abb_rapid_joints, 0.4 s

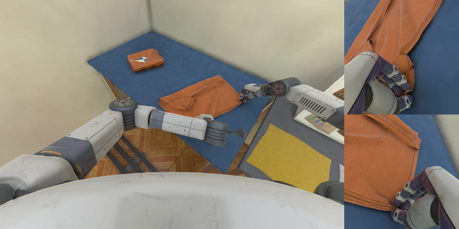R joints 55 70 -72 88 80 -38 -1, 576 -416 16, 0 0 -100, 95 32 0, 2, tips 15 37 125, 21 53 126, 4 55 125, -13 56 122, -28 55 110. L joints 59 -5 -95 102 23 -101 97, 382 -161 16, 0 0 -100, -100 9 0, 6, tips 15 -36 124, 21 -56 125, 4 -57 125, -12 -56 122, -28 -57 109. Torso joints 646. Base. Head 0 57. Camera 119 0 564, 54 0 -84, 0 -100 0
T_ROB_R: MoveAbsJ [55.4,70.3,-71.7,88.4,79.9,-38.4,-1.4], vmax, fine, tool0;
T_ROB_R: g_MoveTo 2.1;
T_ROB_R: Set_thumb [15.3,37.0,124.7];
T_ROB_R: Set_index [21.3,53.1,125.6];
T_ROB_R: Set_middle [4.1,55.2,125.0];
T_ROB_R: Set_ring [-12.6,55.5,121.7];
T_ROB_R: Set_little [-27.9,55.5,109.7];
T_ROB_L: MoveAbsJ [59.4,-5.3,-94.6,102.2,22.9,-101.1,96.8], vmax, fine, tool0;
T_ROB_L: g_MoveTo 6.3;
T_ROB_L: Set_thumb [15.4,-35.6,124.3];
T_ROB_L: Set_index [21.1,-56.3,125.4];
T_ROB_L: Set_middle [4.0,-57.4,125.0];
T_ROB_L: Set_ring [-12.4,-56.0,121.8];
T_ROB_L: Set_little [-27.6,-57.2,109.4];
Set_torso [646.0];
Set_base [0.0,0.0,0.0];
Set_head [0.1,57.2];

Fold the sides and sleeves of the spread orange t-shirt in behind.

T_ROB_R: MoveAbsJ [55.5,69.9,-71.7,88.0,79.9,-38.6,-1.5], vmax, fine, tool0;
T_ROB_R: g_MoveTo 0.0;
T_ROB_R: Set_thumb [15.4,44.3,124.1];
T_ROB_R: Set_index [21.4,46.2,123.8];
T_ROB_R: Set_middle [4.0,47.5,125.2];
T_ROB_R: Set_ring [-12.6,46.5,121.8];
T_ROB_R: Set_little [-27.9,49.4,109.7];
T_ROB_L: MoveAbsJ [59.3,-5.4,-94.5,101.8,23.1,-100.8,96.6], vmax, fine, tool0;
T_ROB_L: g_MoveTo 0.0;
T_ROB_L: Set_thumb [15.4,-42.5,124.5];
T_ROB_L: Set_index [21.2,-48.4,124.6];
T_ROB_L: Set_middle [4.1,-50.9,125.6];
T_ROB_L: Set_ring [-12.4,-47.0,121.9];
T_ROB_L: Set_little [-27.9,-48.4,109.5];
Set_base [0.2,0.2,0.0];
